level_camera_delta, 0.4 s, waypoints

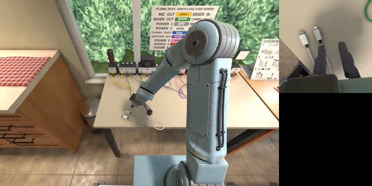R -40 601 425, -39 90 20, 45 -1 89, 23. Base. Head 0 49. Camera 1469, 0 75 66, 100 0 0

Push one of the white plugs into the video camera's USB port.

R477515480500497501500 B500500500 E499500
